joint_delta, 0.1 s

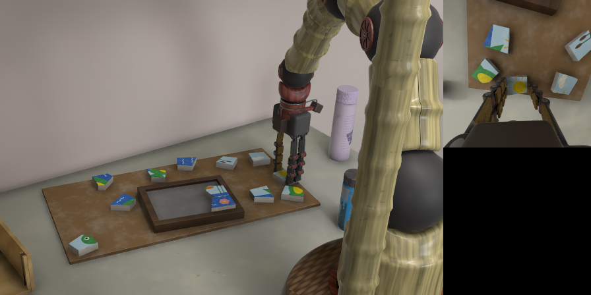R joints 35 29 49 59 0 43 -117, 573 -372 41, 1 0 -100, 99 -13 1, 49. Torso joints 360. Camera -343 728 851, 64 -61 -47, -67 -74 4

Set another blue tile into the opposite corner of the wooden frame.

R499500500500500500500494
